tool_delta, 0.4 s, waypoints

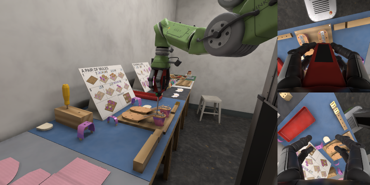R 155 86 967, 0 100 0, 51 0 -86, 62, tips 18 -39 147, 18 39 147, -18 39 147, -18 -39 146. L 100 148 646, -2 100 -1, -60 -1 -80, 35, tips 18 24 146, 18 -26 146, -18 -26 146, -18 24 146. Base. Camera 347, 1 26 97, 100 -4 0

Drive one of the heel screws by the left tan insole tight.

R500499500500500500501i500500500m500500500r500500500 L501501508500500500485t500461478i500553465m500552467r500449467 B500500500
